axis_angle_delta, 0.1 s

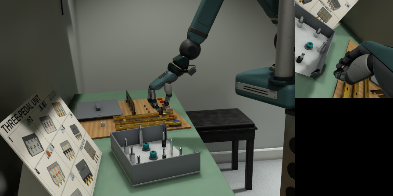R 253 441 903, 1 0 -100, 42 91 0, 6, tips 15 35 124, 24 56 126, 6 56 125. Base. Camera -758 1020 1261, 86 -44 -27, -47 -88 -4

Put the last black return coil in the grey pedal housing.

position: -5.8 2.1 0.8; rotation: 0.00 0.09 1.00 6.7; gripper: 0.0; thumb: 0.3 1.0 -0.3; index: -0.2 -0.7 -0.2; middle: 0.0 -0.3 -0.1
